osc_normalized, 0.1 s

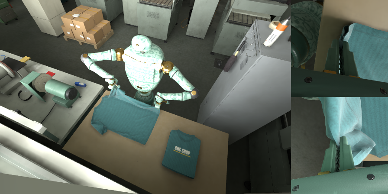R 266 -216 180, -27 0 -96, 96 -1 -27, 4. L 264 258 77, -1 1 -100, 100 1 -1, 4. Base. Camera 992 391 1283, -55 -21 -81, -38 92 2

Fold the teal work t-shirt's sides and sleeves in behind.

[-0.009, 0.005, 0.006, 0.000, 0.000, 0.000, 0.95, 0.000, 0.000, 0.000, 0.000, 0.000, 0.000, 0.97, 0.000, 0.000, 0.000]
